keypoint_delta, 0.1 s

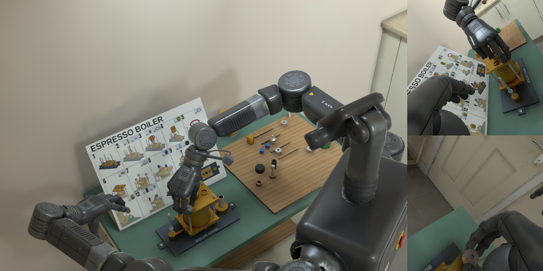R -109 1125 954, -2 100 -2, -58 -3 -81, 16, tips 14 32 124, 24 63 125, 5 62 125, -9 40 60, -21 39 54. L -319 1071 857, 19 96 21, -61 28 -74, 96, tips 15 12 123, 21 -106 124, 4 -106 125, -13 -107 122, -28 -104 102. Base. Camera 1281, -4 66 75, 100 6 0

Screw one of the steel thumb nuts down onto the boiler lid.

R500500499495500485504500517t503516495i499493498m500492497r500500499l500500499 L501501500 B500500500
